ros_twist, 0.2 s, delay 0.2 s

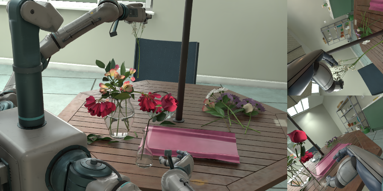R 509 -70 130, 27 93 -26, 96 -28 1, 55, tips 15 12 122, 23 82 123, 6 83 122, -8 31 79, -18 32 70. L 741 364 511, 68 66 -32, -72 69 -11, 47, tips 15 -14 122, 24 -73 123, 6 -80 123, -8 -29 64, -17 -31 56. Camera -310 -741 756, 66 66 -36, 72 -69 4

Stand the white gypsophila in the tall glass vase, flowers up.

right_twist: {linear: {x: 0.000, y: 0.000, z: 0.000}, angular: {x: 0.00, y: 0.00, z: 0.00}}
right_gripper: {position: 0.055}
right_thumb: {thumb_x: 0.000, thumb_y: 0.000, thumb_z: 0.000}
right_index: {index_x: 0.000, index_y: 0.000, index_z: 0.000}
right_middle: {middle_x: 0.000, middle_y: 0.000, middle_z: 0.000}
right_ring: {ring_x: 0.000, ring_y: 0.000, ring_z: 0.000}
right_little: {little_x: 0.000, little_y: 0.000, little_z: 0.000}
left_twist: {linear: {x: -0.021, y: 0.014, z: -0.061}, angular: {x: 0.00, y: 0.00, z: 0.00}}
left_gripper: {position: 0.033}
left_thumb: {thumb_x: 0.000, thumb_y: 0.000, thumb_z: 0.000}
left_index: {index_x: 0.000, index_y: 0.000, index_z: 0.000}
left_middle: {middle_x: 0.000, middle_y: 0.000, middle_z: 0.000}
left_ring: {ring_x: 0.000, ring_y: 0.000, ring_z: 0.000}
left_little: {little_x: 0.000, little_y: 0.000, little_z: 0.000}
